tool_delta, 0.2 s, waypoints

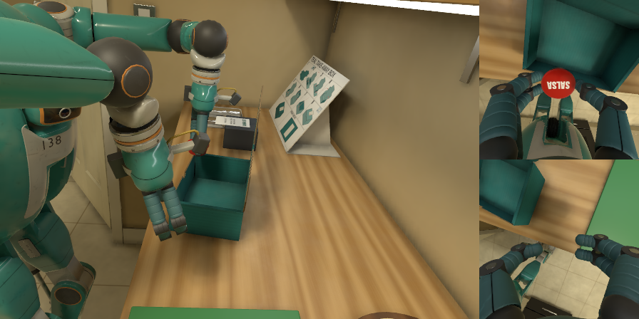R -75 314 402, 19 95 25, 39 16 -91, 45, tips 0 -32 130, 12 30 131, -12 30 130. L -60 326 690, -4 100 0, 13 1 -99, 44, tips 0 31 145, 12 -30 146, -12 -30 147. Base. Camera 466, 5 46 89, 99 -11 0

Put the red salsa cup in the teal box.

R500500500500500500501t500500501i500501500m500500500 L492551503500499517486t500493499i500506499m500506499
